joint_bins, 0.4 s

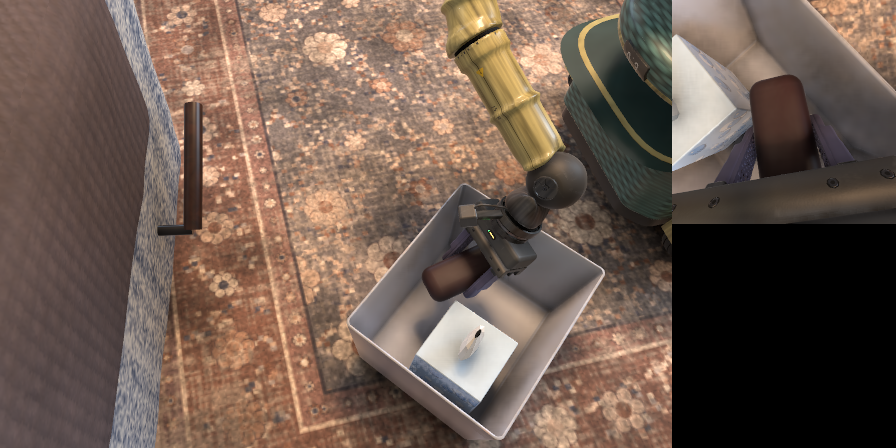R joints 19 95 58 122 -139 72 -70, 469 200 122, 42 8 -90, 17 -99 -1, 58. Torso joints 102. Camera 776 534 945, -14 -49 -86, -97 23 3

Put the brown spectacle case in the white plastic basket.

124 154 108 102 101 117 131 122 128
